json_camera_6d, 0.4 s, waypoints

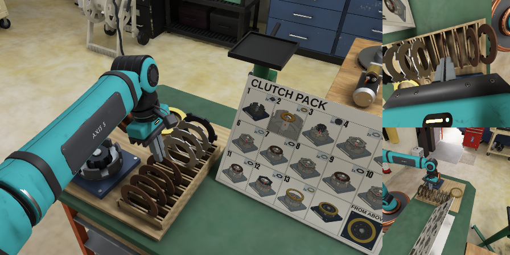R -79 69 846, 18 81 56, -50 57 -65, 2. Base. Camera 1629, -1 -76 -65
{"arm": {"position": [-0.079, 0.069, 0.846], "rotation": [0.847, 0.165, -0.506, -0.501, 0.569, -0.652], "gripper": 0.002}, "base": [0.000, 0.000, 0.000]}

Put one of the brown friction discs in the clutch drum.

{"arm": {"position": [-0.134, 0.002, 0.829], "rotation": [0.847, 0.165, -0.506, -0.501, 0.570, -0.652], "gripper": 0.000}, "base": [0.000, 0.000, 0.000]}
